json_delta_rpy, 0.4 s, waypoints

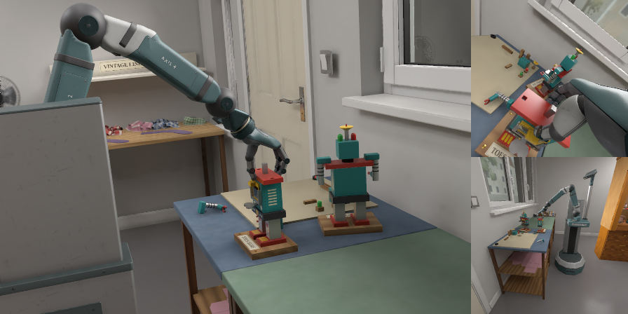R 159 -521 198, 13 0 -99, -3 -100 0, 48, tips 15 15 124, 24 78 125, 6 78 125. Base. Camera -1140 -76 557, 94 -26 -22, -29 -95 -8

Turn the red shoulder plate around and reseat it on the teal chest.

{"arm": {"position": {"x": -0.9, "y": -0.2, "z": 36.9}, "rotation": {"roll": 1.7, "pitch": 3.4, "yaw": 4.8}, "grip": 0.35, "thumb": {"thumb_x": 1.1, "thumb_y": 15.9, "thumb_z": -2.0}, "index": {"index_x": -0.9, "index_y": -9.0, "index_z": -1.0}, "middle": {"middle_x": 0.5, "middle_y": -8.6, "middle_z": -1.3}}}
